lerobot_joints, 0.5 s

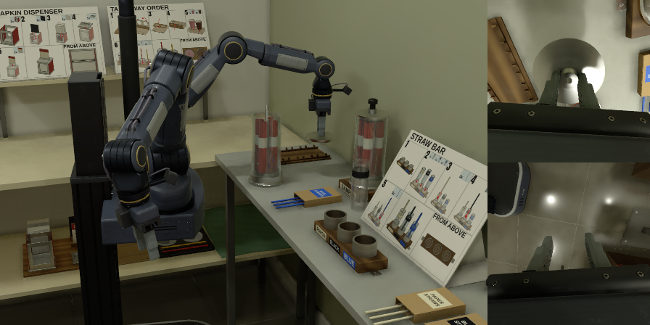R joints 79 15 -32 80 23 76 -140, 1 -645 156, 16 8 -98, 42 -91 0, 46. L joints -25 51 -31 58 4 76 -5, 604 153 156, 0 0 -100, -14 -99 0, 25. Torso joints 513. Base. Camera 14 -1926 799, 14 93 -33, 99 -15 0
{"right_j1.pos": 79.2, "right_j2.pos": 14.9, "right_j3.pos": -32.5, "right_j4.pos": 80.4, "right_j5.pos": 22.7, "right_j6.pos": 76.0, "right_j7.pos": -139.8, "right_grip.pos": 41, "left_j1.pos": -24.7, "left_j2.pos": 51.1, "left_j3.pos": -30.8, "left_j4.pos": 58.0, "left_j5.pos": 3.7, "left_j6.pos": 76.5, "left_j7.pos": -5.1, "left_grip.pos": 22, "t1.pos": 513.3, "forward.pos": 0.0, "left.pos": 0.0, "turn_left.pos": 0.0}

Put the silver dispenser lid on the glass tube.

{"right_j1.pos": 79.2, "right_j2.pos": 14.8, "right_j3.pos": -32.5, "right_j4.pos": 80.6, "right_j5.pos": 22.6, "right_j6.pos": 75.9, "right_j7.pos": -139.8, "right_grip.pos": 41, "left_j1.pos": -32.4, "left_j2.pos": 35.9, "left_j3.pos": -32.6, "left_j4.pos": 65.6, "left_j5.pos": -1.5, "left_j6.pos": 84.7, "left_j7.pos": -5.6, "left_grip.pos": 0, "t1.pos": 513.4, "forward.pos": 0.0, "left.pos": 0.0, "turn_left.pos": 0.0}
